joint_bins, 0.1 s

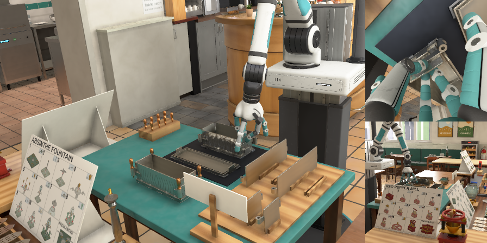R joints 3 22 136 -26 21 117, 423 -54 913, 4 -16 -99, -10 -98 15, 0, tips 0 -7 146, 89 -29 145, 5 6 149, -6 6 147, -89 -29 145. Torso joints 745. Base. Camera 1520 599 1497, -70 -61 -37, -62 78 -9

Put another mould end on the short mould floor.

127 128 128 128 128 129 5 128 128 128 128 128 128 128 128 128 128 128 128 128 128 128 128 128 128 128
